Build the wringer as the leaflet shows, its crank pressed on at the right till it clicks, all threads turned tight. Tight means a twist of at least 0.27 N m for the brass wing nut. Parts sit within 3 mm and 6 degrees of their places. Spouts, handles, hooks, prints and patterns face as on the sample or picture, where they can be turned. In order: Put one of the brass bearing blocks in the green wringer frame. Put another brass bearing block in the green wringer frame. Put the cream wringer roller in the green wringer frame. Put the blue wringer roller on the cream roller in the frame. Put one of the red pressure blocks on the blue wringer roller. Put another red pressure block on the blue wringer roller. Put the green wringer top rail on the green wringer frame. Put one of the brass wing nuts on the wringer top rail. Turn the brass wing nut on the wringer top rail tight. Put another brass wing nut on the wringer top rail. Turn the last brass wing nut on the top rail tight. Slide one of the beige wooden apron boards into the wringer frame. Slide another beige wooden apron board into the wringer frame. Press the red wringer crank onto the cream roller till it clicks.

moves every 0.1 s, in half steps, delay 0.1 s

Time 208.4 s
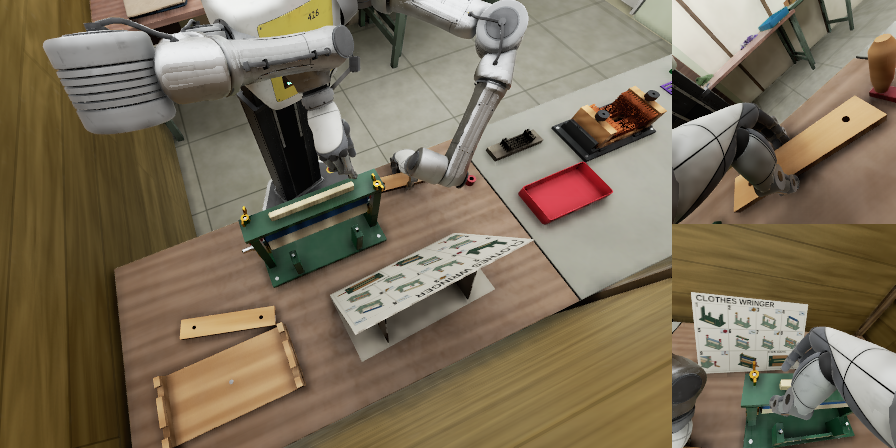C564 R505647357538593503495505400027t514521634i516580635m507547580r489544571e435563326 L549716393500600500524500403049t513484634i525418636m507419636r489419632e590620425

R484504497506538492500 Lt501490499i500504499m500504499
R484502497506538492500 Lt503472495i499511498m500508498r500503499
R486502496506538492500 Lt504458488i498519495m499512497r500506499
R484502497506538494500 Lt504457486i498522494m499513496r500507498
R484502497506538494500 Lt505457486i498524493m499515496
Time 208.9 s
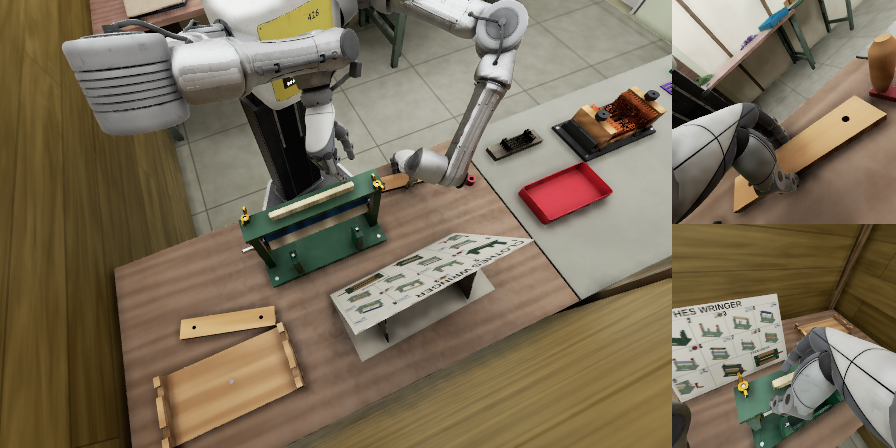C564 R501647355545589494463513408027t514521634i516580635m507547580r489544571e439564326 L549716393500600500524500403045t513481634i524420636m506420635r489420631e590620425

R484502497508540493500 Lt504457486
R482502497508540493500e500500500 Lt504457486
R482502496507538496500 Lt504457485i499524493r500506499
R482502496507538496500 Lt504457485
R482502496509538495500 Lt504457485
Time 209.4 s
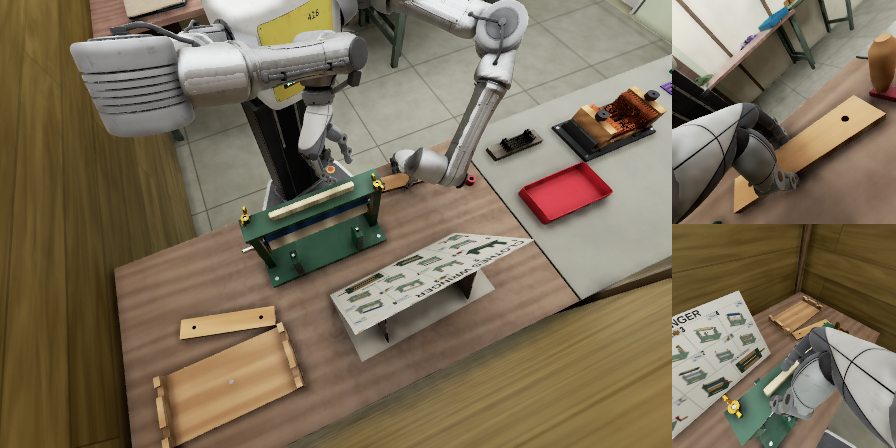C564 R497647353546587484435521427027t514521634i516580635m507547580r489544571e441565326 L549716393500600500524500403045t513481634i524420635m506420635r488421631e590620425

R481502494509538495500 Lt504457485
R481502494509538495500 Lt504457485m500515495
R481502494508538493500 Lt504457485
R481502494508538493500 Lt504457485
R479502492509538495500e477504495 Lt504457485
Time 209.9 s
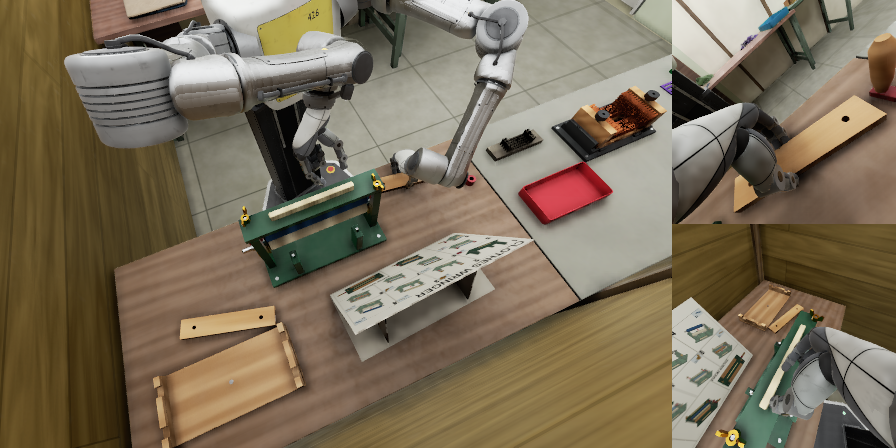C564 R493647350544586476416530455027t514521634i516580635m507547580r489544571e438567324 L549716393500600500524500403045t513481634i525421635m506420635r488420631e590620425

R479502492509538495500e475502495 Lt504457485
R480500492509538495500 Lt504457485
R480502492509538495500 Lt504457485
R479502492510538492500 Lt504457485
R479502492510538492500 Lt504457485
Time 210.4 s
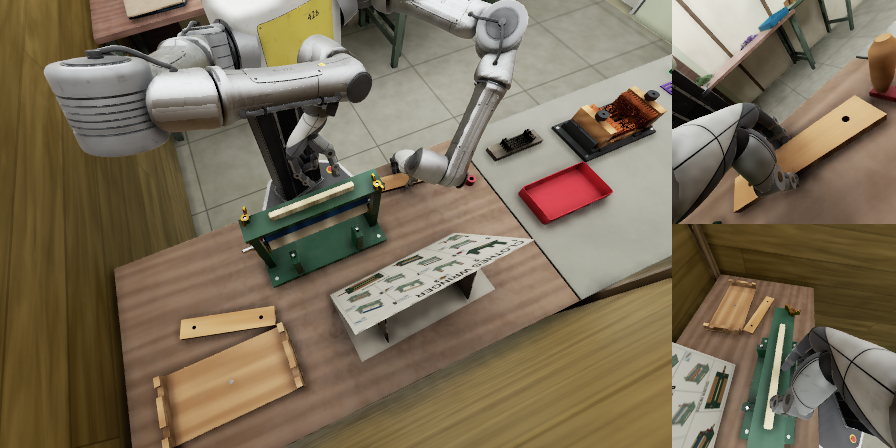C564 R487647347538587468408536488027t514521634i516580635m507547580r489544571e432569322 L549716393500600500524500403045t513481634i525421635m506420635r488420631e590620425

R479500492510538492500 Lt503457485
R478500490508538493500 Lt503457485
R478502490508538491500 Lt503457485
R476502491510538491500 Lt503457485
R476500491510538491500 Lt503457485
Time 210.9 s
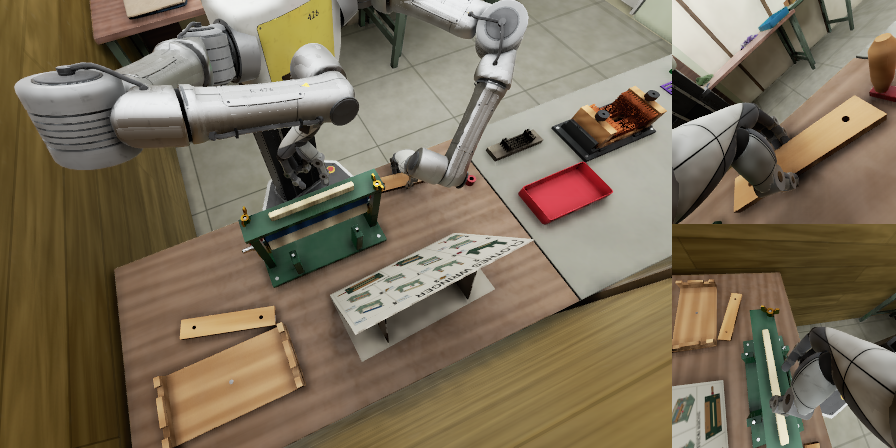C564 R482647344533587463413543523027t514521634i516580635m507547580r489544571e421572321 L549716393500600500524500403045t513481634i525421635m506420635r488420631e590620425

R476500491510538491500e451506504 Lt503457485
R476502491510536491500 Lt503457485
R476500491510536491500 Lt503457485
R476502491508538491500 Lt503457485
R475502489507538489500 Lt503457485
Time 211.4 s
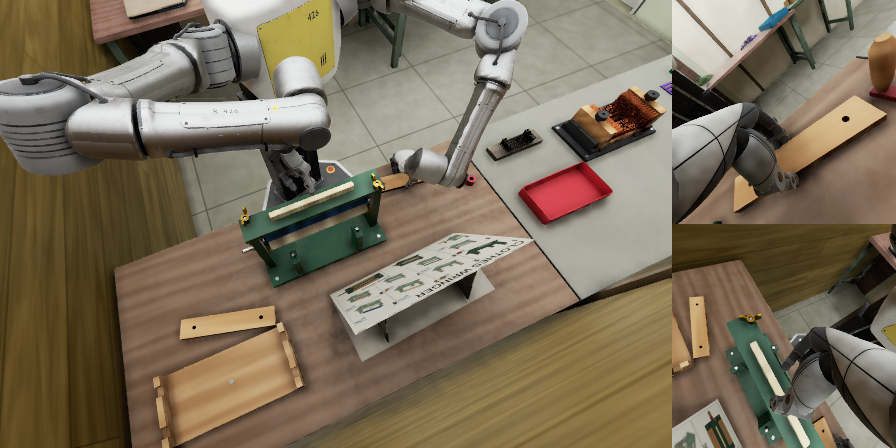C564 R475647341528588461429546553027t514521634i516580635m507547580r489544571e408574321 L549716393500600500524500403045t513481634i525421635m506420635r488420631e590620425

R475502489507538489500 Lt503457485
R475500489507536489500 Lt503457485
R475500489506536487500 Lt503457485
R473500490506538487500 Lt503457485
R473500490506538487500 Lt503457485
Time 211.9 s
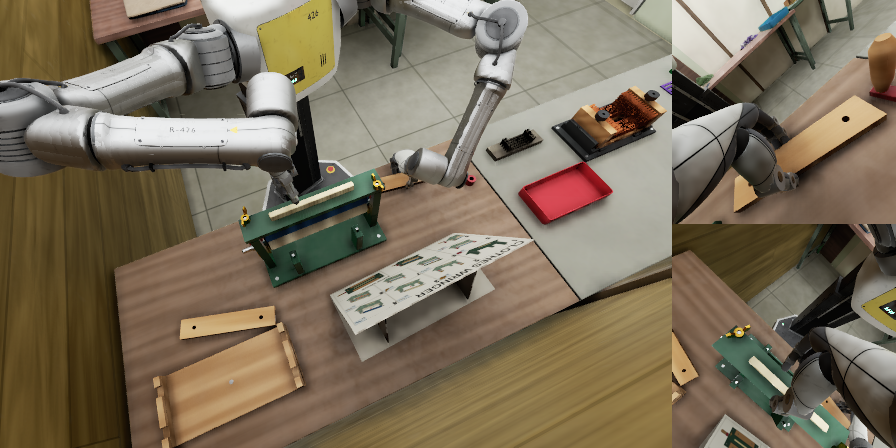C564 R469647338523588458456548576027t514521634i516580635m507547580r489544571e393578324 L549716393500600500524500403045t513481634i525421635m506420635r488420631e590620425

R473502490506536487500 Lt503457485
R473502490506536485500 Lt503457485
R473500490506538485500 Lt503457485
R473500488504538488500 Lt503457485
R473502488504536488500 Lt503457486
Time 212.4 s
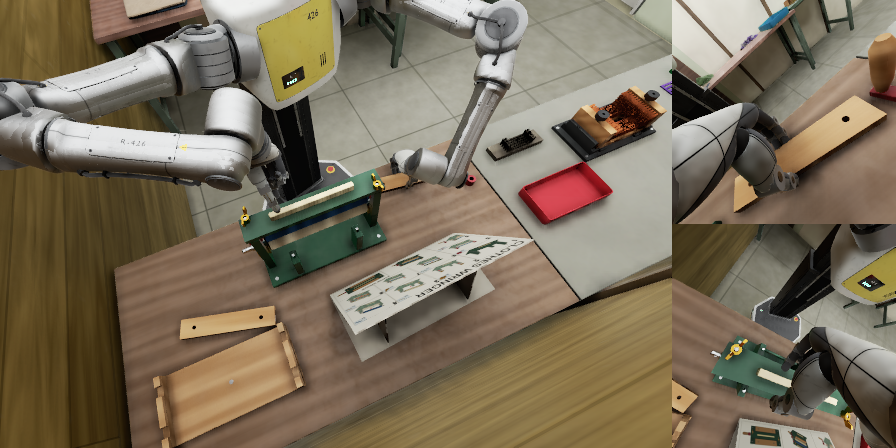C564 R461647334519588456490547588027t514521634i516580635m507547580r489544571e377582330 L548716393500600500524500403045t513481634i525421635m506420635r488420631e590620425

R473502488504536486500 Lt502457486
R472500490504536486500 Lt502457485
R471500489502538487500 Lt502457485
R473500488502538487500 Lt502457485
R473500488502538487500 Lt502457485
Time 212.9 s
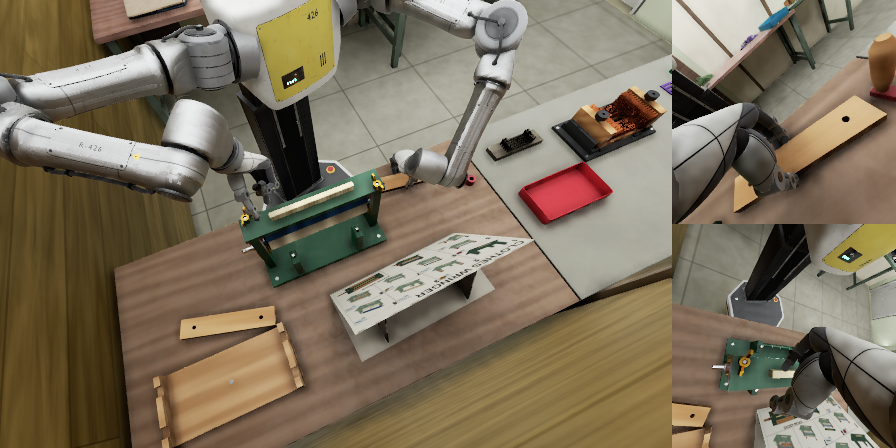C564 R454647330514587453524543587027t514521634i516580635m507547580r489544571e363585340 L548716393500600500524500403045t513482634i525421635m506420635r488420631e590620425

R471502489502536487500 Lt502457485
R471502489502536487500 Lt502457485
R470500487502538487500 Lt502457485
R470500487502538487500e461520542 Lt502457486
R471500489500538487500 Lt502457486
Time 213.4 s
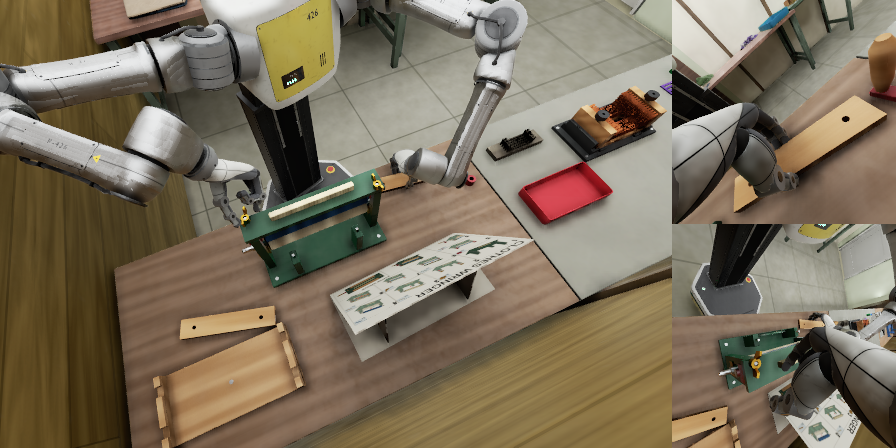C564 R446647326508587451557536574027t514521634i516580635m507547580r489544571e351589351 L548716393500600500524500403045t513481634i525421635m506420635r488420631e590620425

R471500489500536487500 Lt502457485
R470500487502538487500 Lt502457485
R472500486502538487500 Lt502457485
R472500486503538489500 Lt502457486
R472500486503538489500 Lt502457486
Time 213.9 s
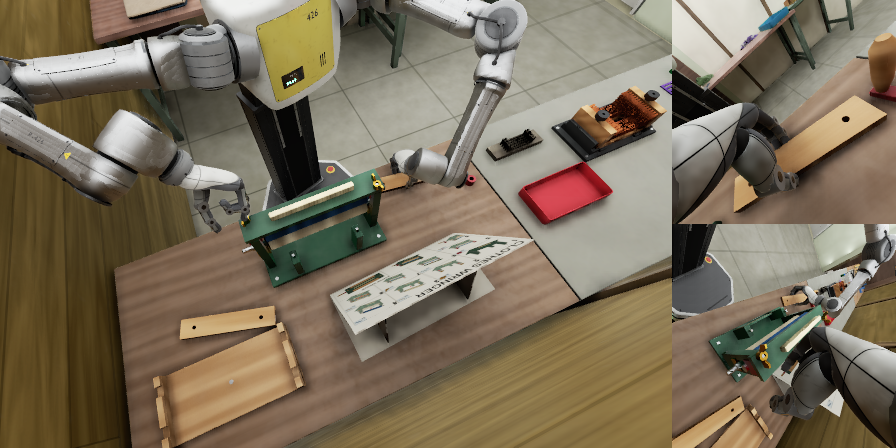C564 R439647322501587451582527551027t514521634i516580635m507547580r489544571e342593363 L548716393500600500524500403045t513482634i525421635m506420635r488420631e590620425

R470500487503538491500 Lt502457485r501506499
R471502489505538490500 Lt502457485
R472500486505538490500e486510528 Lt502457486
R472500486505538490500e487512525 Lt502457486
R472500486505538490500 Lt502457485
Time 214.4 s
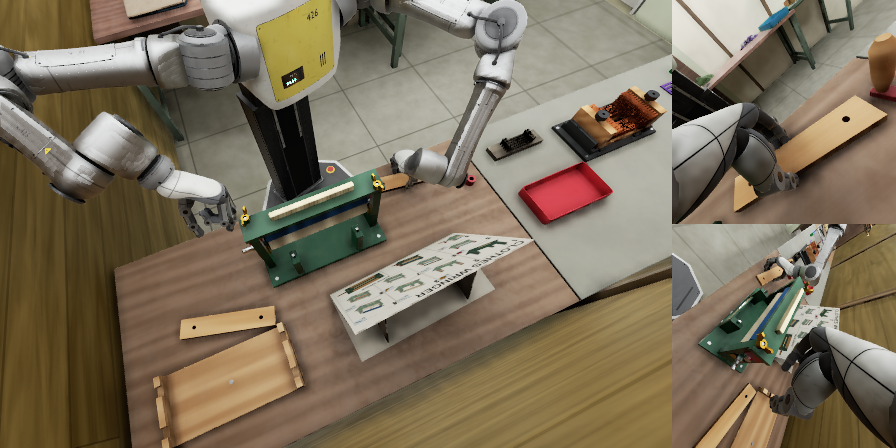C564 R431647318494590456596517521027t514521634i516580635m507547580r489544571e337595373 L548716393500600500524500403045t513482634i525421635m507420635r489420631e590620425

R472500486505538490500 L501502502t502457485m500516495
R472500486507536489500 Lt502457486
R472500486509536489500 Lt502457486
R472500486510536491500 Lt502457485
R475500487510534491500e496500514 Lt502457485
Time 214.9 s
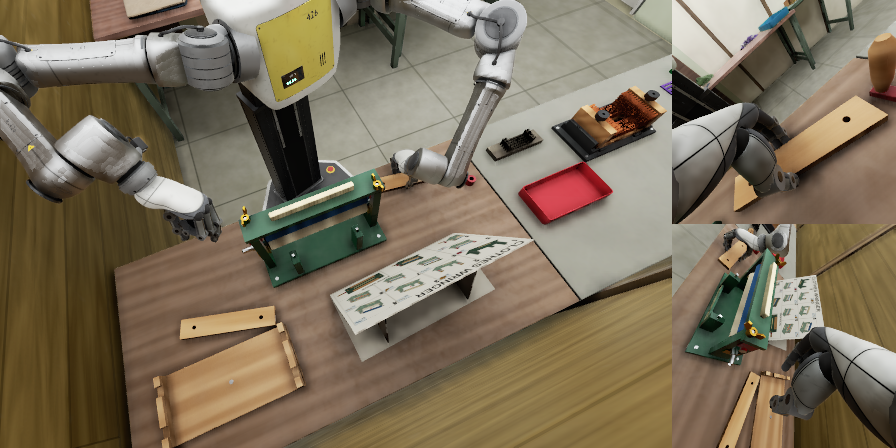C564 R423647314489593466599507489027t514521634i516580635m507547580r489544571e335596380 L549716393500600500524500403045t513482634i525421635m507420635r489420631e590620425

R485500494506522494500 Lt502457485
Lt502457486
Lt502457486
Lt502457486
R499500503 Lt502457486
R499500503 Lt502457486
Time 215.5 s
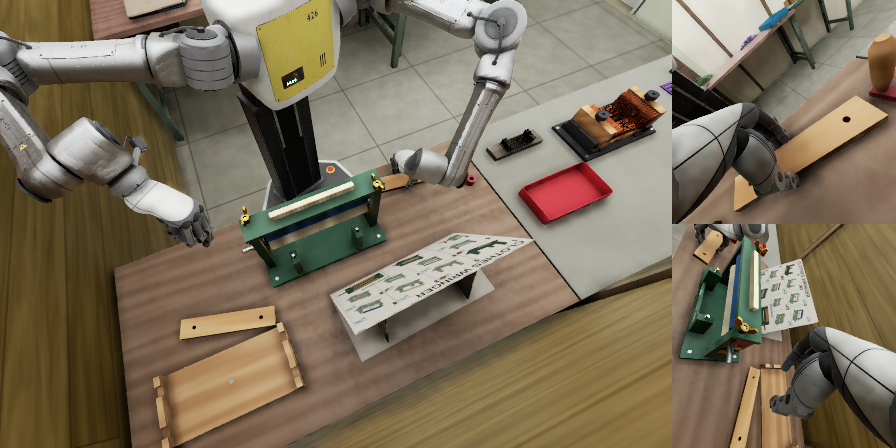C564 R421647312489595471597505477027t514521634i516580635m507547580r489544571e334596382 L549716393500600500524500403045t513482634i525421635m507420635r489420631e590620425

R494500500503508497500 Lt502457486
R485500494508522493500 Lt502457486
R477500489511532490500 Lt502457486
R474500485513534489500 Lt502457486
R475500487515534487500e501498504 Lt502457486
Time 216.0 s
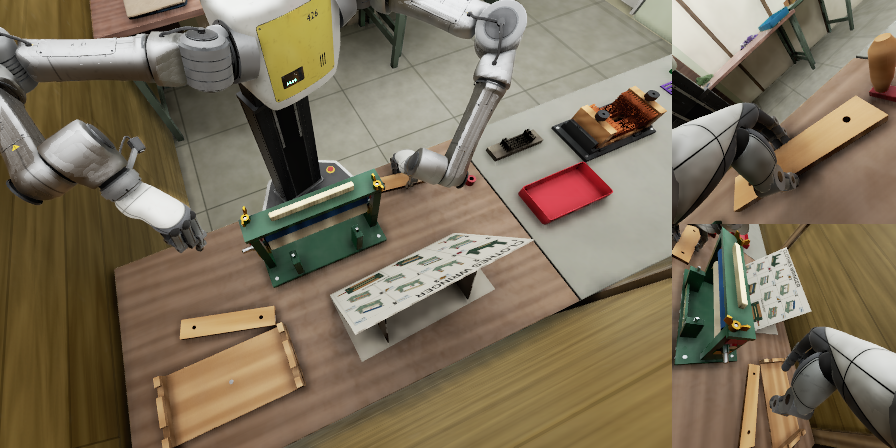C564 R417647310489597478592502462027t514521634i516580635m507547580r489544571e334595384 L549716393500600500524500403045t513482634i525421635m507420635r489420631e590620425

R475500487515536487500e499500504 Lt502457486
R475500487515536489500e497498505 Lt502457486
R473500488515534489500 Lt502457486
R475500489513532489500 Lt502457486
R478500490511528490500 Lt502457486
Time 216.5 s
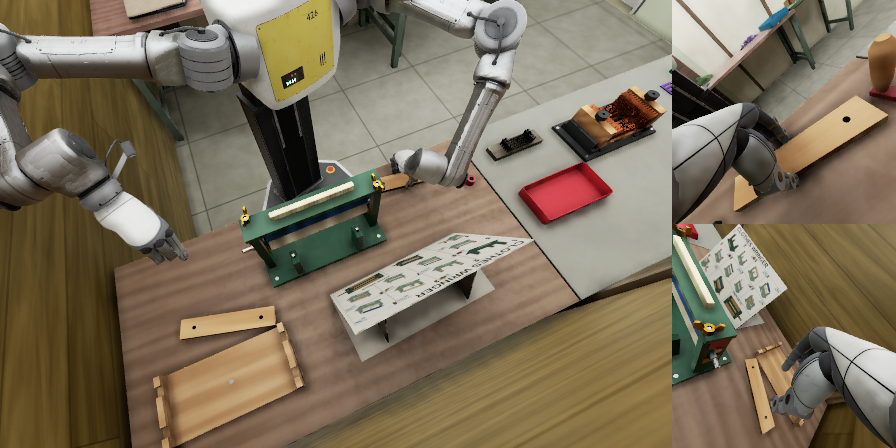C564 R411647307496600495576499435027t514521634i516580635m507547580r489544571e334594386 L549716393500600500524500403045t513482634i525421635m507420635r489420631e590620425

R485500494508520493500 Lt502457486
Lt502457486
Lt502457486
Lt502457486
R501500502500500500500 L501496502t502457486
L501486502t502457486
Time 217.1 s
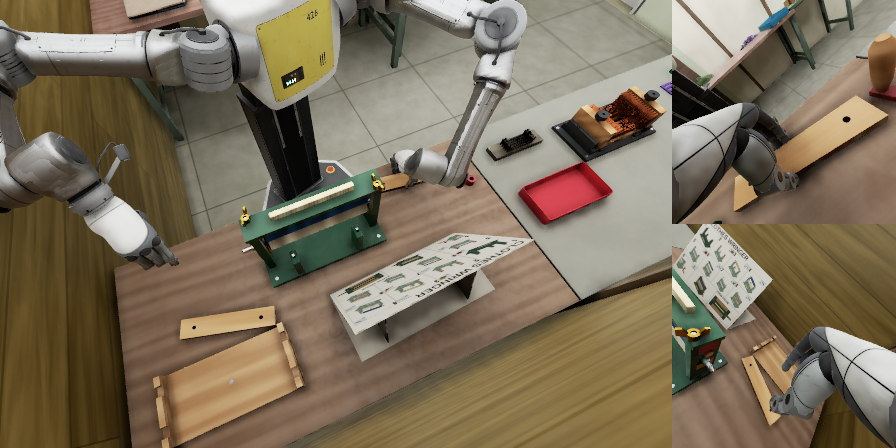C564 R408647306500600500568500427027t514521634i516580635m507547580r489544571e334593387 L549716393500600500524500403045t513482634i525421635m507420635r489420631e590620425

L501472502t502457486
L499462504t502457486
L499462504t502457486
L501468502t502457486
L501478502t502457486
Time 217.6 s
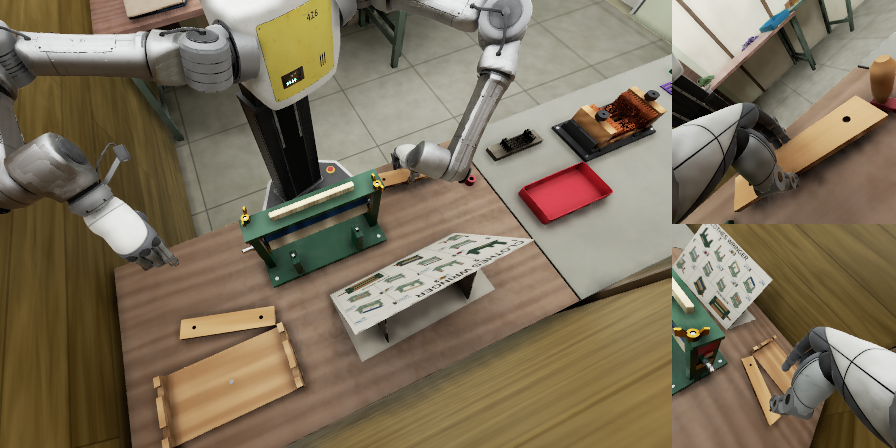C564 R408647306500600500568500427027t514521634i516580635m507547580r489544571e334593387 L549709393500600500524500403045t513482634i525421635m507420635r489420631e591615426

Lt502457486
Lt502457486
Lt503457486
Lt503457486
Lt503457486
Lt503457486r499506499
R504500505 Lt503457486
Lt503457486
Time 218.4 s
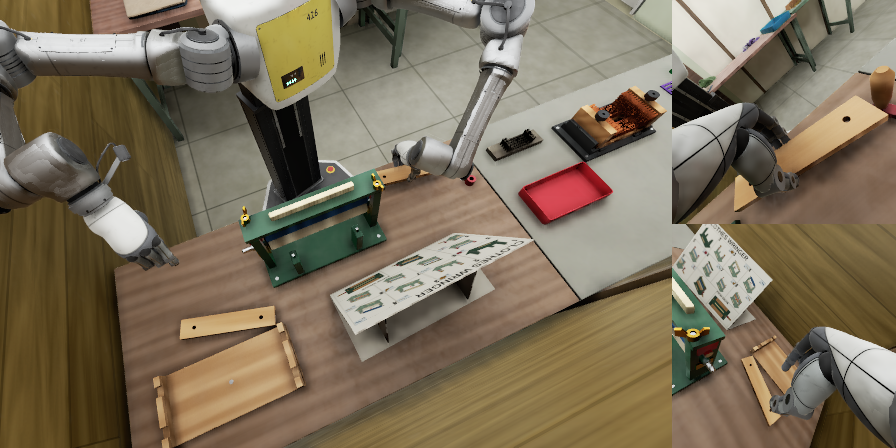C564 R408647306500600500568500427027t514521634i516580635m507547580r489544571e334593387 L549706393500600500524500403045t513482634i525421635m507420635r489420631e591613426

Lt503457486
Lt503457486
Lt503457486
Lt503457486
Rt499497501i500505501m499500505r500499501 Lt503457486
Rt498487502i503516502m499501522r500498514 Lt503457486
Rt496477501i504524501m498523544r499509539 Lt503457486
Rt496475498i506521499m499557547r497549556 Lt503457486
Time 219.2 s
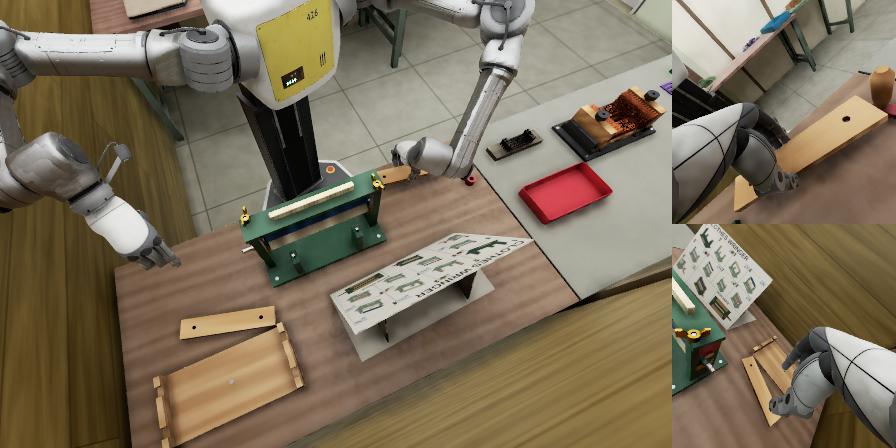C564 R409647306500600500568500427035t513516635i517588637m506546589r489542576e334593387 L549706393500600500524500403045t513482634i525421635m507420635r489420631e591613426

Rt498483497i506515497m501554529r499567541 Lt503457486
Rm502532508r501555515 Lt503457486
Rm501517500 Lt503457486
Rr501509499 Lt503457486
Lt503457486
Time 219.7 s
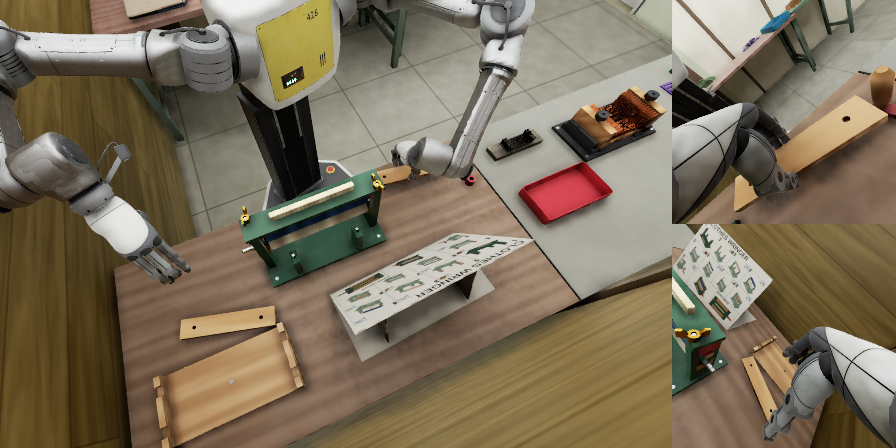C564 R409647306500600500568500427100t509491633i524609636m506604636r488608632e334593387 L549706393500600500524500403045t513482634i525421635m507420635r489420631e591613426

R499500503498498501500t500503501i500502500m500498500r500499500 L501498502t503457486
R501500504497490503500t501507501i500498500m500493500r500494500 L504488494500504500500t503457486
R503502503496478508500t502510501i500494500m500490500r500491500 L508474487500512500500t503457486
R506504504496470512500t502510500i500491500m500490500r500490500 L517452474500522500500t503457486r501506499
R506504504494464513500t501509500i500491500m500490500r500490500e505508475 L523434461500530500500t503457486
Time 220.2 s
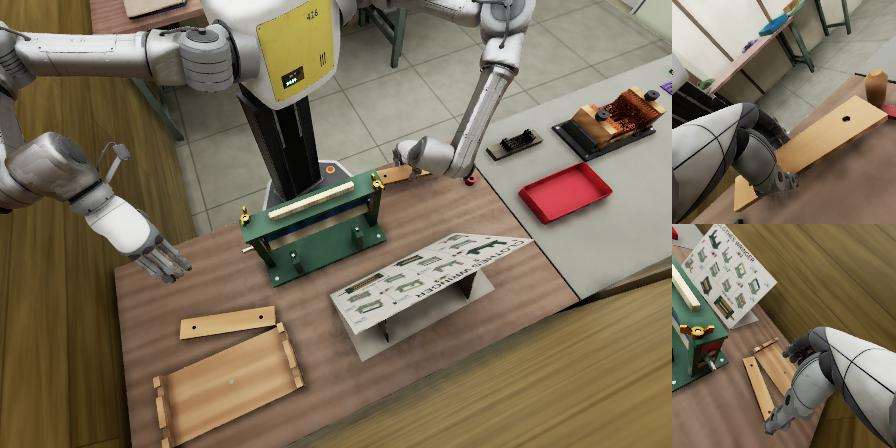C564 R409647306498600498573500432092t510498634i524606636m506605636r489607632e334593386 L549703392500600500521500402045t513482634i525421635m507420635r489420631e591612426

R506504504494464513500t501508500i500491500m500490500r500490500 L525420454500534500500t503457486
R506504504494462513500t502509500i500490500m500490500r500489500 L526416451499538498500t503457486
R506504504494462513500t501509500i501490500m500489500r500489500 L524418452499540498500t503457485m499516494
R508504504491462511500t501509500i501491500m500489500r500489500e505510475 L523424455499540498500t503457485
R508504504491464511500t501509500i500491500m500489500r500490500 L521428455500538500500t503457486
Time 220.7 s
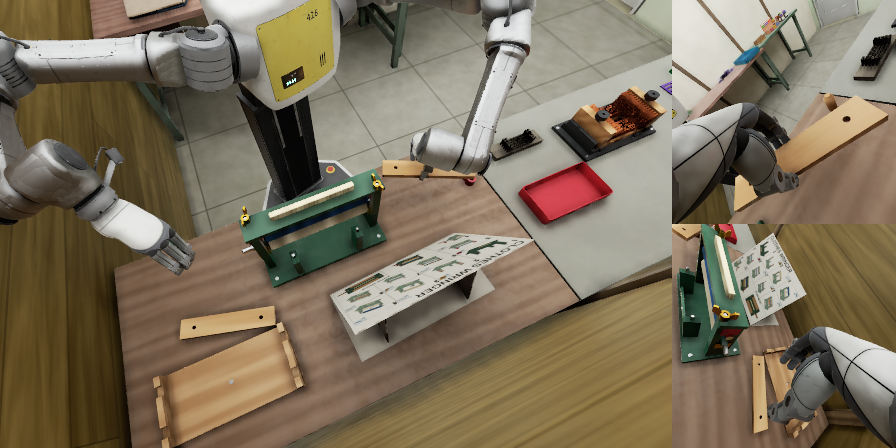C564 R410648306488599490591507459061t512512634i525590636m506588636r489589632e335594381 L556684380500600500490500401045t513482634i525421635m507420635r489420631e585599421

R508506504493464511500t501509500i500490500m500490500r500490500 L517432455500538500500t503457486e459438478
R506508506493462511500t502509500i500489500m500494500r500494500 L515436457499538498500t503457486e452432476
R508506504492462509500t501503500i500494500m500496500r500495500 L512440458499540498500t503457486e456438483
R508506504492462507500t501504500i500496500 L508446460499540498500t503457486e455442483
R509508503491462505500t500503499i500497499m500498499 L508450461499538498500t503457486e455446485
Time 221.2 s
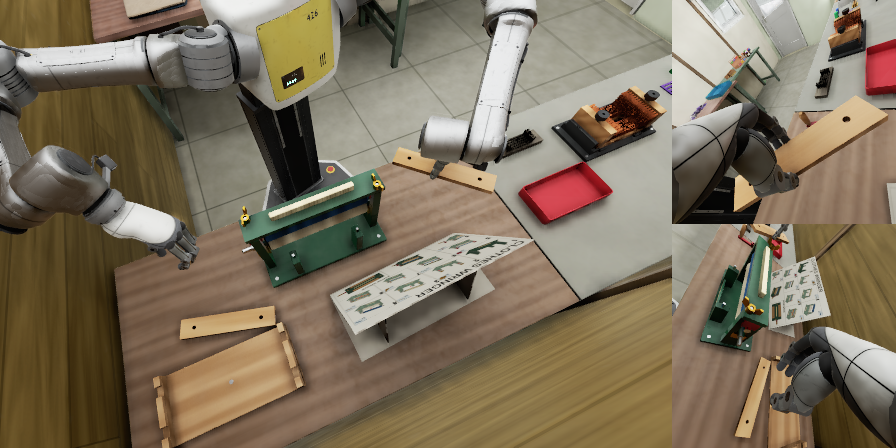C564 R412649305484596479599514490034t514525634i525575636m506575636r489576632e336596377 L560666368499600501457500410045t513482634i525421635m507421635r489420631e576584416

R510508505491462505500t501510498i499493498m500496499 L505454463499538498500t503457486e460458488
R510508505491462505500t500502500i500500499m500499500 L501458464500538500500t503457486
R509508503491462505500t500503500i500499500m500499500 L498462463498540501500t503457486
R509510503491462503500t499497501i500503501m500502500 L497466465497538499500t503457486
R510512505491462503500 L493470466497538499500t503457486
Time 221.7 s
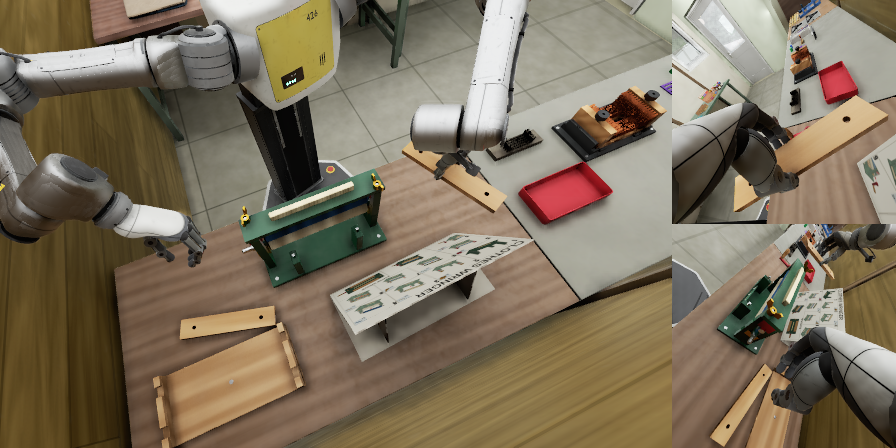C564 R414651305489594466595519523025t515530634i525571635m506572635r489574632e337597373 L561655357499600501428500430045t513482634i525421635m507421635r489420631e568575414

R512510504490462501500 L489474468500538500500t503457486
R511510503490462501500 L486478469500540500500t503457486
R511512501490462501500e504510482 L484482470497540499500t503457486
R511512501489462499500e506510481 L480486471497540499500t503457486r499506499
R511512503489462497500 L477490470498538501500t503457486
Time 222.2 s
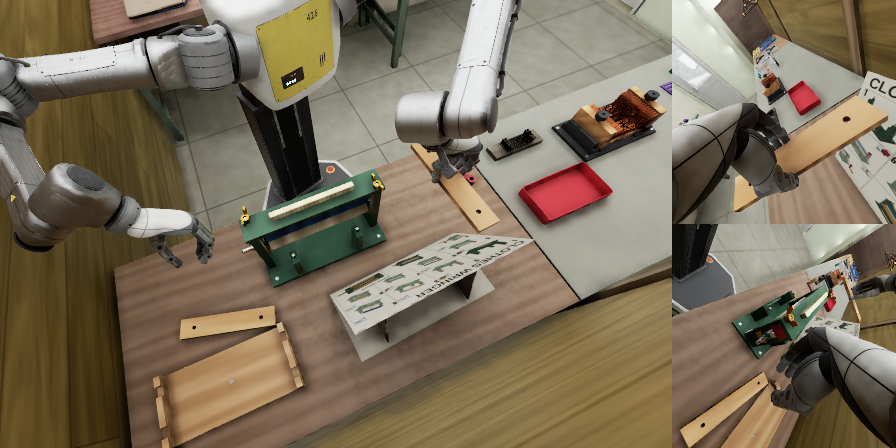C564 R418654305501590457582524552028t515528634i525573635m506573635r489574632e338598370 L558648348500600501409500459045t513482634i525421635m507421635r489420631e563570413

R511512503489462497500 L474494471500538500500t503457486
R513512502489462497500 L472498473500538500500t503457486
R513514500489462497500 L470502474498538501500t503457486r500507499
R513514500488462496500 L467506475498538501500t503457486
R513514502488462496500 L463510476498540501500t503457486
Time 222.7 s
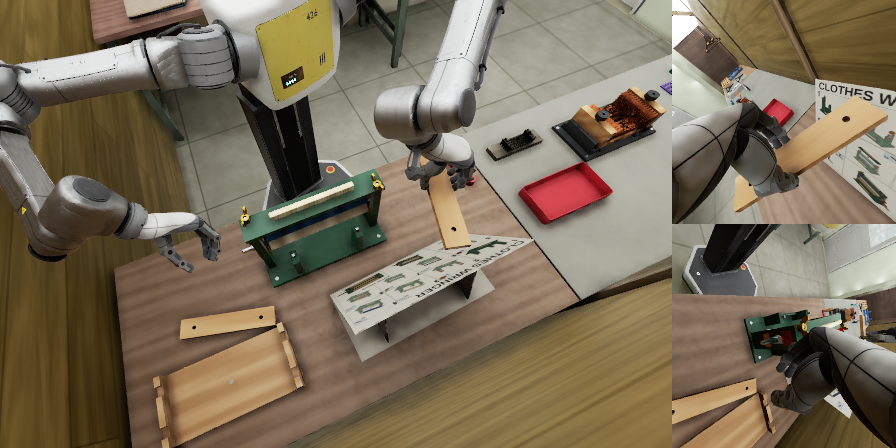C564 R421657304519585451561529574028t515528634i525573635m506573635r489574632e339598367 L551647340500600501400500492045t513482634i525421635m507421635r489421631e560568412

R515514501487462494500 L458514476498540501500t503457486
R515514499487464494500e507506483 L456518476498538501500t503457486
R514514498487464492500 L455520477500538500500t503457486
R512516498487464492500e510492484 L451524478500538500500t503457486
R515516499487464492500e515482480 L447528480498540501500t503457486
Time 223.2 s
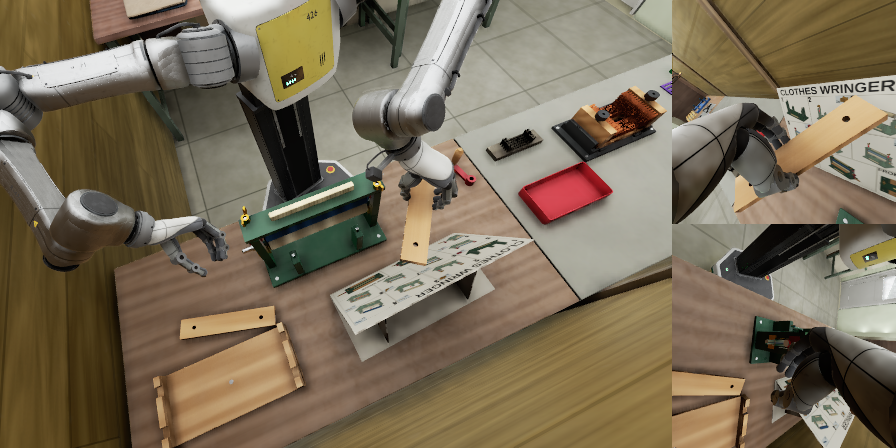C564 R426660303538579452538534586029t515528634i525573635m506573635r489574632e341599363 L542650333500600501403500523045t513482634i525421635m507421635r489421632e557570409

R515516499487464492500e515480480 L444532478498540501500t503457486
R516516499486464490500e513484481 L443534479498538501500t503457486
R516516499486464488500e518482477 L439540480500538500500t503457486
R516516497486464488500e516484478 L435542481498538501500t503457486
R514518498486464488500e518484477 L431546481499538503500t503457486
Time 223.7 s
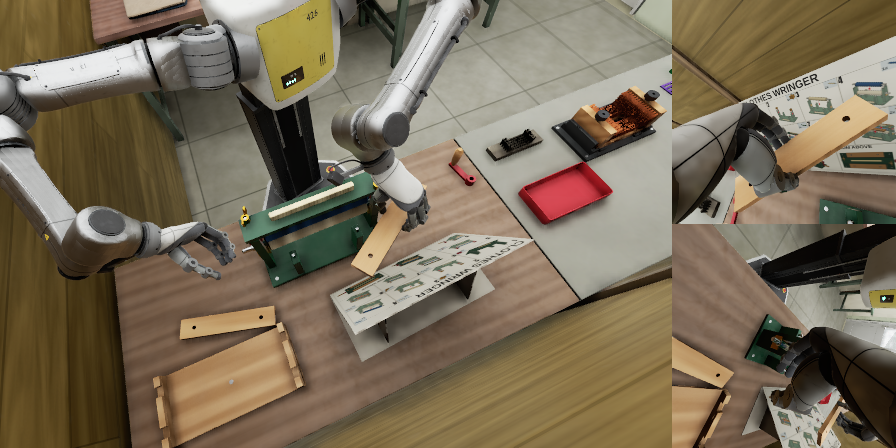C564 R430663302559570459513542590029t515528634i525573635m506573635r489574632e344595359 L528658327501600501417500555045t513482634i525421635m507421635r489421632e553574405

R516518497486466488500e516486478 L429548481499538503500t503457486
R516518499483466487500 L427552482500540500500t503457486
R518516496482466485500 L423556483498540501500t503457486
R516518497484466484500 L423556483498536501500t503457486i498523494
R518516496485466486500 L427552484499534503500t503457486
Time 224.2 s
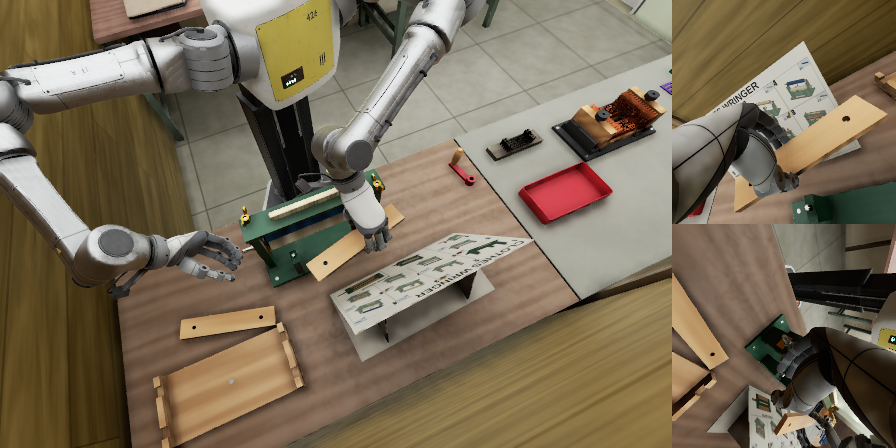C564 R436668301579556473489555583029t515528634i525573635m506573635r489574632e348593354 L507672321501600501444500583045t513482634i525421635m507421635r489421632e547582398

R518518496484468484500 L446538488499526503500t503457486
R518518496484468484500 L467526494498516501500t503457486
R518518496482468483500 L483512499498508501500t503457486
R518516498482468483500 L492506503t503457486
R518518496482470483500 Lt503457486
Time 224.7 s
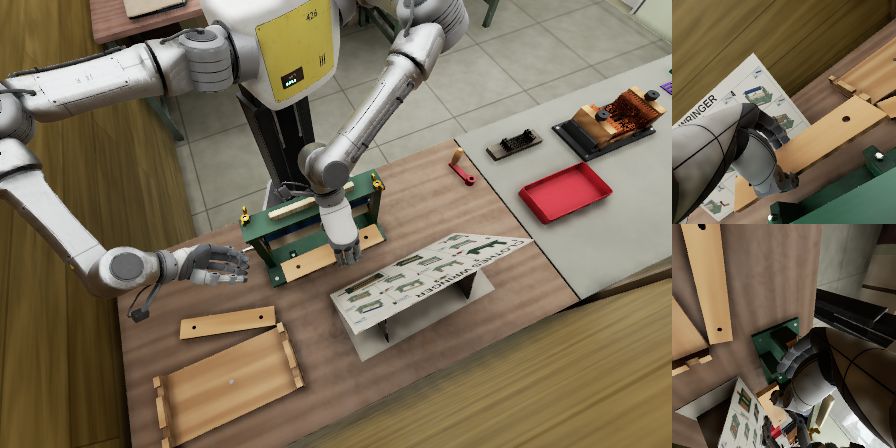C564 R441672300591541492475568569029t515528634i525573635m506573635r489574632e354592346 L495681318501600501461500592045t513482634i525421635m507421635r489421632e542590394

R520516496482470483500 Lt503457486
R520518496481470481500e524512469 Lt503457486
R518518496483470480500 Lt503457486
R516518499483470480500 Lt503457486
R520514496480470479500 Lt503457486
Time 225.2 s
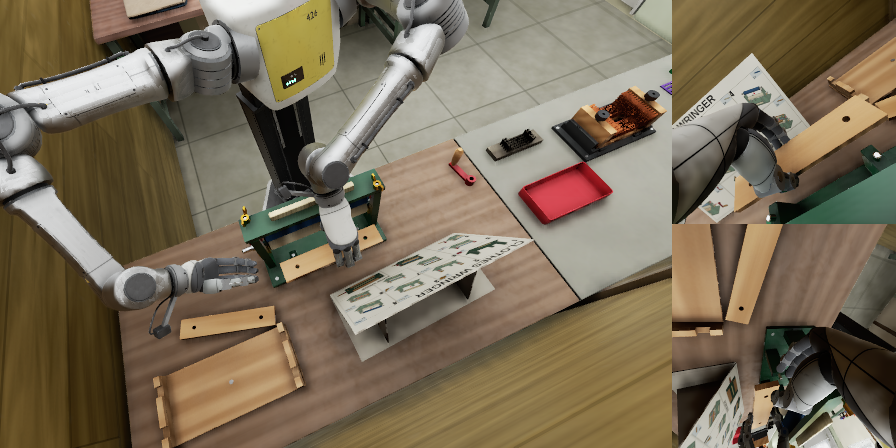C564 R445676299596526513471582550029t515528634i525573635m506573635r489574632e359594339 L495681318501600500461500592045t513482634i525421635m507421635r489421632e542590394

R520516496480472479500 Lt503457486
R520516496480474479500 Lt503457486
R520516496480474479500 Lt503457486
R520516496480472479500 Lt503457486
R518516498480472477500 Lt503457486
